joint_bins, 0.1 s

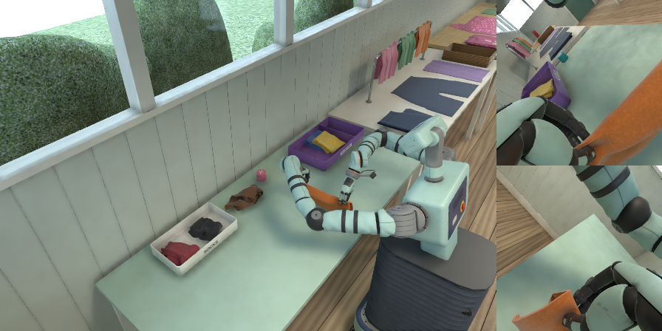R joints 96 33 -64 113 100 -69 32, 378 115 136, 0 5 -100, 3 100 5, 5, tips 13 32 103, 17 49 105, 3 50 105. L joints 81 46 -41 73 133 -99 -20, 598 117 136, 0 -5 -100, -1 100 -5, 4, tips 14 -34 103, 18 -51 105, 4 -51 104. Torso joints 158. Base. Camera -122 1302 1267, 54 -60 -59, -76 -64 -5

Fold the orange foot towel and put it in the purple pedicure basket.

128 133 134 133 134 123 129 0 128 128 128 128 128 128 128 128 128 134 126 127 127 129 127 133 0 128 128 128 128 128 128 128 128 128 127 128 128 128
